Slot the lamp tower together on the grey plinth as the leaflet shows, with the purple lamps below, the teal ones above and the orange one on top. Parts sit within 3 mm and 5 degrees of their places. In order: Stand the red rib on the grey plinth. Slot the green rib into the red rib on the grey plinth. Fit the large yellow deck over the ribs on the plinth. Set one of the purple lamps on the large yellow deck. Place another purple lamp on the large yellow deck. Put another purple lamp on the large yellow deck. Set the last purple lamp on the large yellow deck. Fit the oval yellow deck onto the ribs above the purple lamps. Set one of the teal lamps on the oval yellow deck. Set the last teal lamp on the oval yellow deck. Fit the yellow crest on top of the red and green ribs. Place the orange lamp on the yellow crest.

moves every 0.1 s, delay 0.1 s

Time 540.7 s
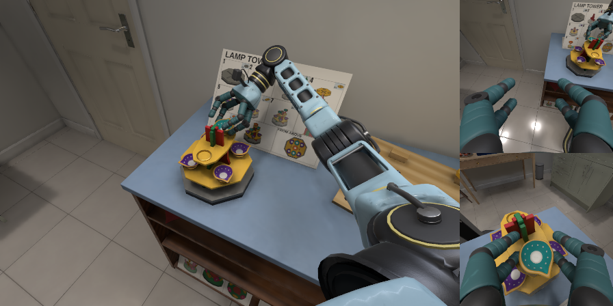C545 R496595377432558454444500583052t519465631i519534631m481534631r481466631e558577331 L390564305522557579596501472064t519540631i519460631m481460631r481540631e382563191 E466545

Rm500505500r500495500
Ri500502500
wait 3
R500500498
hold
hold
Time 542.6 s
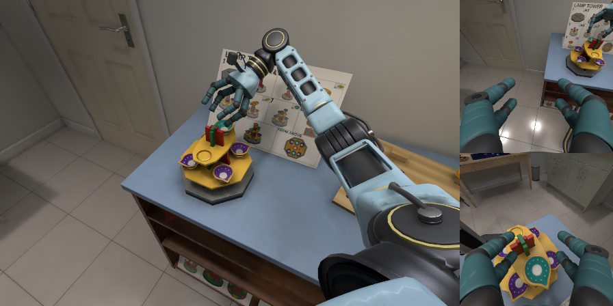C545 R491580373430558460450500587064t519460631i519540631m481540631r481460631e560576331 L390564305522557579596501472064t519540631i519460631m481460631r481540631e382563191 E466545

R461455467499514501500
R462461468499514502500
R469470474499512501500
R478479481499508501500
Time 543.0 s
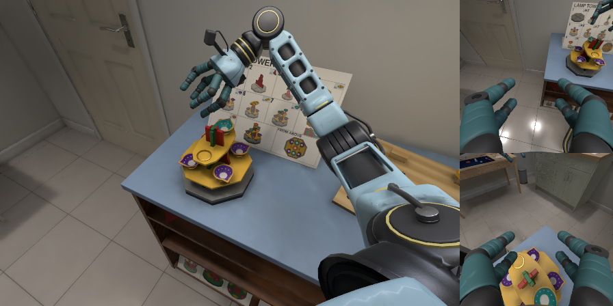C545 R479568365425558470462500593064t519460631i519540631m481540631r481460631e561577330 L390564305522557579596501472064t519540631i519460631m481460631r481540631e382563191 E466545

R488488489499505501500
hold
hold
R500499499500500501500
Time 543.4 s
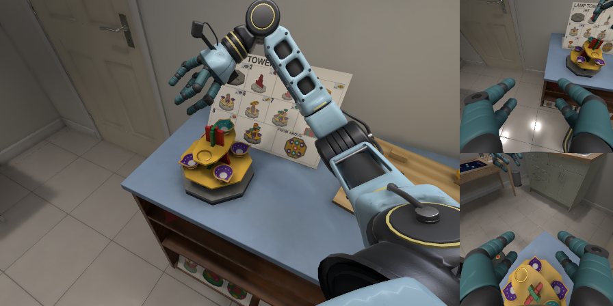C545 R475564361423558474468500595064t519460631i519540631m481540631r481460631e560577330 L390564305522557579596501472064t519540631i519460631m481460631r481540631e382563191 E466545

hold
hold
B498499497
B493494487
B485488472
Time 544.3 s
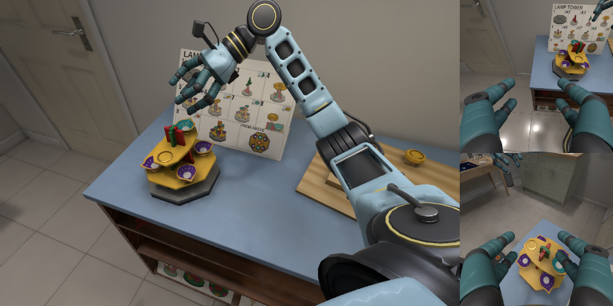C545 R476564361422557474468500595064t519460631i519540631m481540631r481460631e556577332 L390564305522557579596501472064t519540631i519460631m481460631r481540631e381563188 E466545

B458471424
B458471424
B460472427
B464474434
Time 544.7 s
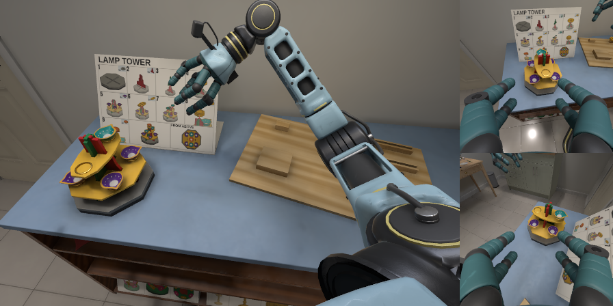C545 R475564361422557474468500595064t519460631i519540631m481540631r481460631e559577330 L390564305522557579596501472064t519540631i519460631m481460631r481540631e382563191 E466545

B469477444
B476482457
B484488471
B492494485
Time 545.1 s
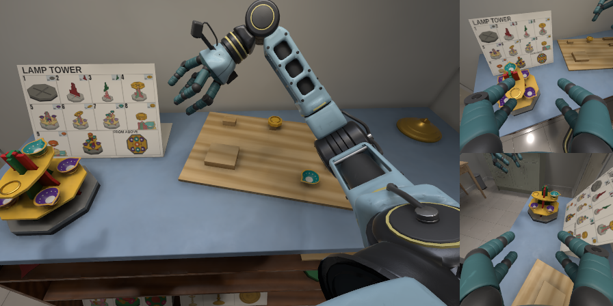C545 R474564361422557474468500595064t519460631i519540631m481540631r481460631e558578330 L389563305522558579596501472064t519540631i519460631m481460631r481540631e381563192 E466545

B498494490
B500488483
B500478468
B499468454
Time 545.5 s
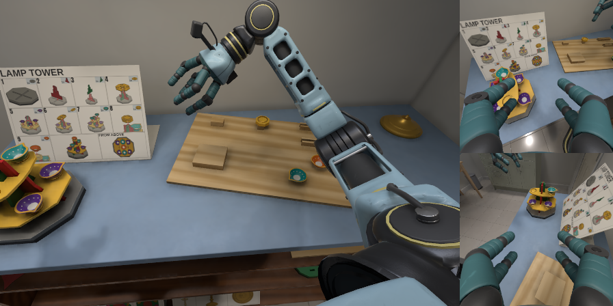C545 R475564362423558474468500595064t519460631i519540631m481540631r481460631e562577331 L390564305523557579596500472064t519540631i519460631m481460631r481540631e385563192 E466545

B498459441
B497453432
B497449426
B496448424
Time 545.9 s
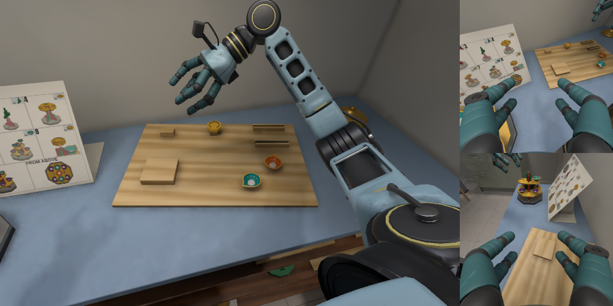C545 R475564361422557474468500595064t519460631i519540631m481540631r481460631e555577330 L390564305522557579596501472064t519540631i519460631m481460631r481540631e381563186 E466545

B496448425
B496451429
B497456436
B498464446
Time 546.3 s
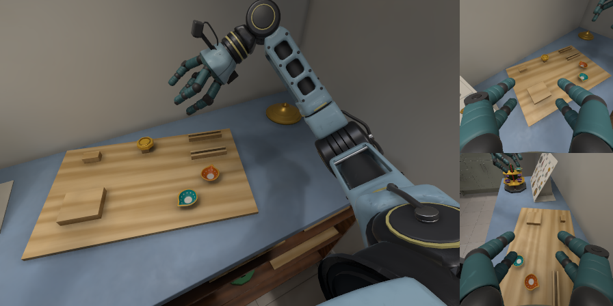C545 R475564361422557474468500595064t519460631i519540631m481540631r481460631e559577329 L390564305522558579596501472064t519540631i519460631m481460631r481540631e382563190 E466545

B499472459
B500482474
B500492488
R498499497
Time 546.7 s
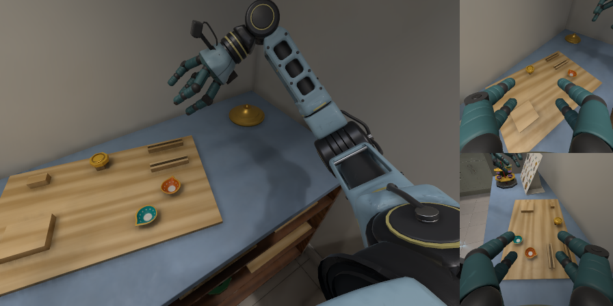C545 R474564361422557473468500595064t519460631i519540631m481540631r481460631e558577330 L389563304522558579596501472064t519540631i519460631m481460631r481540631e381563190 E466545

hold
hold
hold
hold
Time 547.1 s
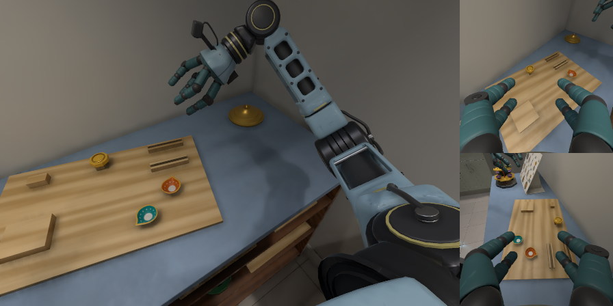C545 R475564361422557474468500595064t519460631i519540631m481540631r481460631e560578330 L390564305522557579596501472064t519540631i519460631m481460631r481540631e382563191 E466545

hold
hold
hold
R501502499 L501502499
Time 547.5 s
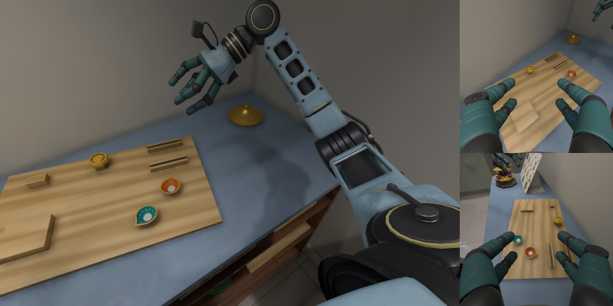C545 R475564361422557474468500595064t519460631i519540631m481540631r481460631e560578330 L390564305522557579596501472064t519540631i519460631m481460631r481540631e382563191 E466545

R501508499e499509500 L501508499e500509502
R501517499e499518500 L501517499e500518502
R501526499e499526500 L501526499e500526501
R500531499e500529500 L500531499e500529501
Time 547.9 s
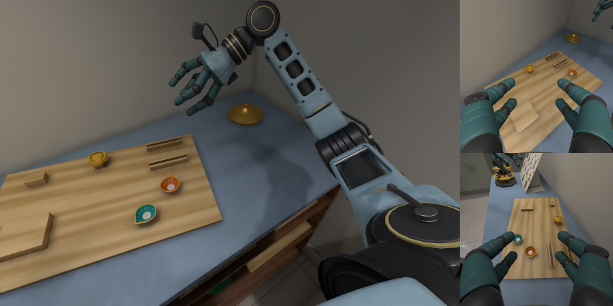C545 R475564361422557474468500595064t519460631i519540631m481540631r481460631e560577330 L390564305522557579596501472064t519540631i519460631m481460631r481540631e382562191 E466545

R500531499e499530500 L500531499e500530501
R501525499e498527501 L501526499e500529503
R501516499e497519501 L501516499e499522503
hold
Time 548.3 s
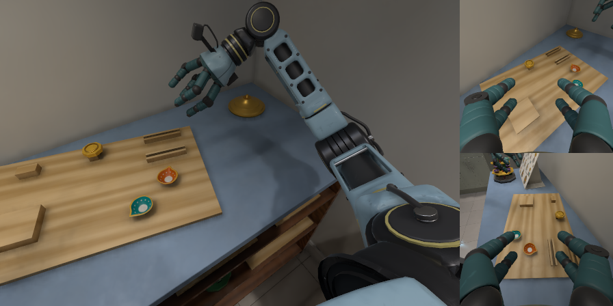C545 R475564361422557474468500595064t519460631i519540631m481540631r481460631e560578330 L390564305522557579596501472064t519540631i519460631m481460631r481540631e382563191 E466545

hold
hold
hold
E504500
E521500
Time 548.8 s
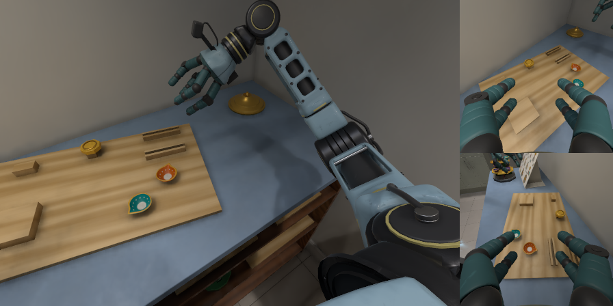C545 R475564361422557474468500595064t519460631i519540631m481540631r481460631e560578330 L390564305523557579596501472064t519540631i519460631m481460631r481540631e382563192 E466545

E550500
E585500
E616500
E637500
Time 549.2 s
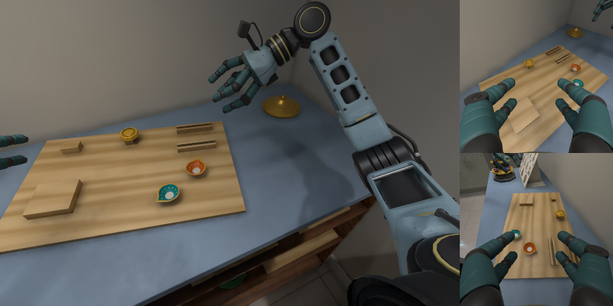C545 R513564363418557497496500600064t519460631i519540631m481540631r481460631e585578310 L415564333544557569584501446064t519540631i519460631m481460631r481540631e376563226 E482545

E645500
E640500
E621500
E591500
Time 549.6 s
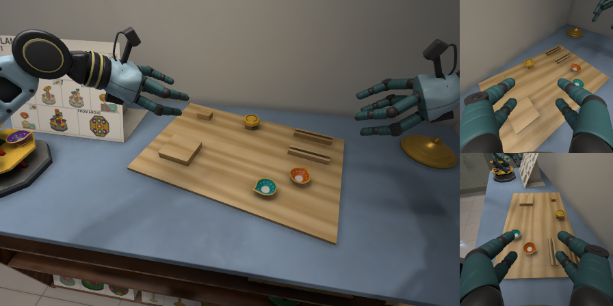C545 R578564339427557538547500588064t519460631i519540631m481540631r481460631e613578256 L478564362573557538546501411064t519540631i519460631m481460631r481540631e391563290 E513545

E554500
hold
hold
hold
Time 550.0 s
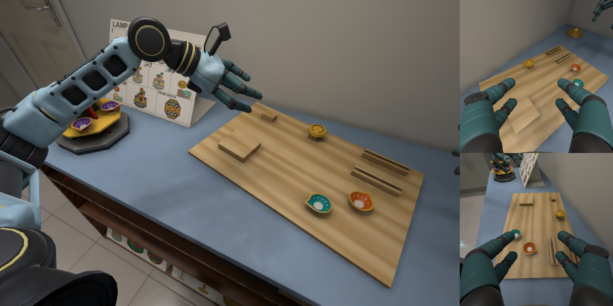C545 R602564317439557555567500574064t519460631i519540631m481540631r481460631e616578228 L511564364580557519523501403064t519540631i519460631m481460631r481540631e408563315 E527545

hold
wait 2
L504501496
L509504491500499500500t500501500
L518509483
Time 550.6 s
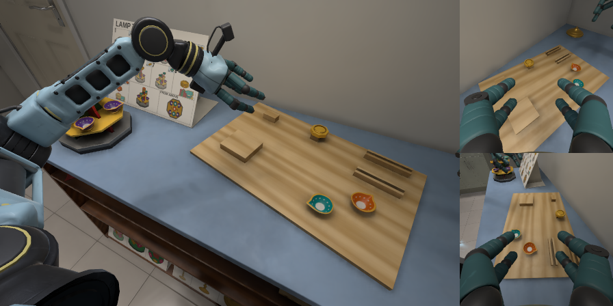C545 R602564317439557555567500574064t519460631i519540631m481540631r481460631e616578228 L512564364580557519523501403064t519540631i519460631m481460631r481540631e409563315 E527545

L527514475500498500500
L537520467500497500500
L544525461500496500500
L547529458500496500500
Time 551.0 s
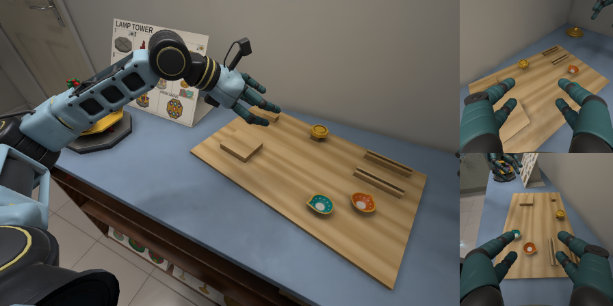C545 R602564317439557555567500574064t519460631i519540631m481540631r481460631e616578228 L523570354579558521526501403064t519541631i519460631m481460631r481540631e413566318 E527545

L547532457500496499500
L546535458500497499500
L545537459500497499500
L544540460500497500500e539526508
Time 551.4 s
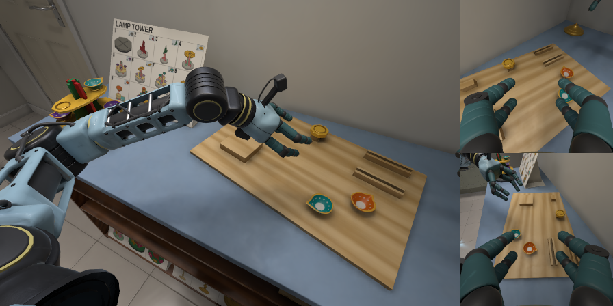C545 R602564317439557555567500574064t519460631i519540631m481540631r481460631e616578228 L538582341578558525530500405064t519541631i519460631m481460631r481540631e423573321 E527545

L542542461500496500500
L540543463
L537543466500497499500
L530540472
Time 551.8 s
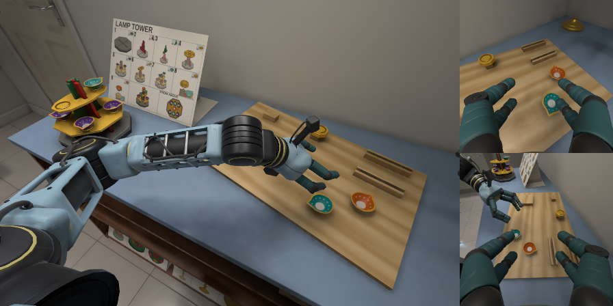C545 R602564317439557555567500574064t519460631i519540631m481540631r481460631e616578228 L552595330577558527533500406064t519541631i519460631m481460631r481540631e435583322 E527545

L522535478500498500500
L513526486
L506518493
hold
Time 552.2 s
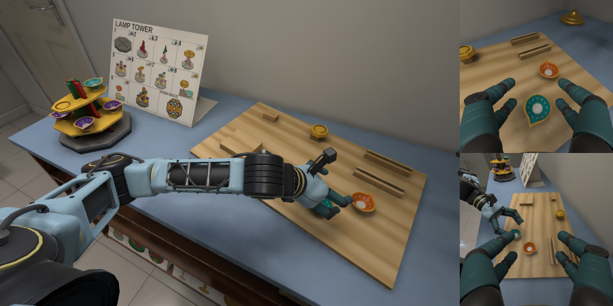C545 R602564317439557555567500574064t519460631i519540631m481540631r481460631e616578228 L557604324577558528535500406064t519541631i519460631m481460631r481540631e441589320 E527545

hold
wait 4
L499500500
L498500500
hold
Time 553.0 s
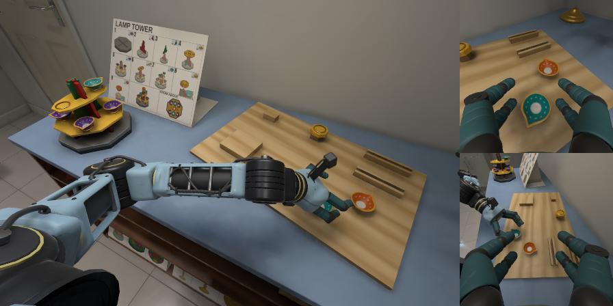C545 R602564317439557555567500574064t519460631i519540631m481540631r481460631e616578228 L558606324577558529535500406064t519541631i519460631m481460631r481540631e442590319 E527545

hold
hold
L499502500
L499505500500499499500
L499511500
